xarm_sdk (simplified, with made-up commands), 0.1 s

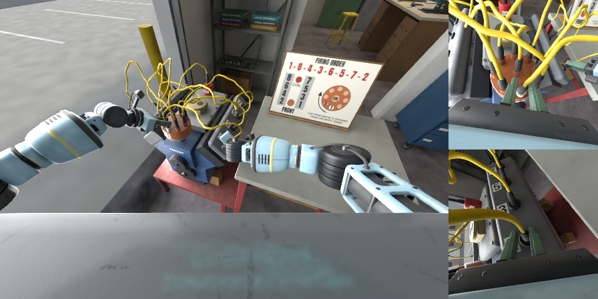R 610 -26 864, 81 7 -59, -43 -62 -66, 23. L 608 253 979, 58 -49 -65, -65 -76 -1, 24. Base. Head 0 52. Camera 111 0 1419, 62 0 -79, 0 -100 0
right.set_servo_cartesian([610.1, -26.4, 864.1, -131.9, -28.3, -62.1])
right.set_gripper_position(179)
left.set_servo_cartesian([608.4, 253.2, 978.5, -179.1, -49.2, -41.3])
left.set_gripper_position(184)
base.move(0.0, 0.0, 0.0)
head.move(0.0, 51.9)

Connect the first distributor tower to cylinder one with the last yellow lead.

right.set_servo_cartesian([609.4, -26.6, 859.1, -132.0, -28.2, -62.2])
right.set_gripper_position(248)
left.set_servo_cartesian([606.4, 253.2, 971.6, -179.0, -49.1, -41.5])
left.set_gripper_position(204)
base.move(0.2, 0.1, 0.0)
